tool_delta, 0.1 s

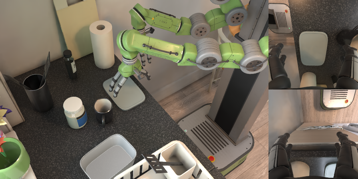R 19 1030 1088, 0 100 0, 55 0 -83, 126, tips 18 -74 147, 18 74 147, -18 74 147, -18 -74 147. L -21 945 805, 0 100 0, -83 0 -55, 126, tips 18 87 139, 18 -87 138, -18 -87 138, -18 87 139. Camera 1056, 0 77 63, 100 0 0

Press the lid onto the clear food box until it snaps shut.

R500500501500500500500t500500500i500500500m500500500r500500500 L500500507t500500499i500500500m500500500r500500500
